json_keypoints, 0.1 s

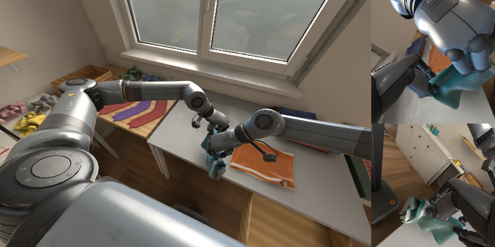R 365 -1 916, -1 4 -100, -34 94 4, 5, tips 16 28 124, 23 47 124, 6 51 126, -13 48 121. L 474 20 911, 1 -2 -100, -35 94 -3, 5, tips 14 -29 124, 24 -49 124, 6 -50 126, -13 -48 122. Base. Head 22 50. Camera 122 29 1372, 60 24 -77, 37 -93 0
{"right": {"points": [365.7, -5.7, 1036.0, 368.7, -12.9, 915.7, 360.3, 10.2, 916.6], "thumb": [16.0, 27.5, 124.1], "index": [23.4, 46.5, 123.6], "middle": [5.6, 50.6, 126.4], "ring": [-12.6, 48.0, 121.1]}, "left": {"points": [473.0, 22.9, 1030.7, 469.9, 31.6, 910.4, 478.4, 8.5, 911.0], "thumb": [14.1, -28.6, 123.7], "index": [23.7, -49.2, 124.5], "middle": [5.6, -50.1, 125.5], "ring": [-12.6, -48.0, 121.6]}, "base": [0.0, 0.0, 0.000], "head": [0.383, 0.873]}

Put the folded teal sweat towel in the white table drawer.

{"right": {"points": [353.8, -24.2, 1035.1, 355.2, -29.6, 914.8, 347.5, -11.1, 915.5], "thumb": [20.1, 58.4, 112.9], "index": [22.4, 33.2, 117.3], "middle": [5.6, 39.6, 120.6], "ring": [-13.1, 47.9, 120.9]}, "left": {"points": [458.0, 7.6, 1029.4, 455.4, 14.1, 909.2, 463.1, -4.4, 909.7], "thumb": [19.5, -58.5, 113.2], "index": [22.6, -32.5, 116.3], "middle": [5.6, -40.2, 120.3], "ring": [-13.1, -48.0, 121.0]}, "head": [0.381, 0.872]}
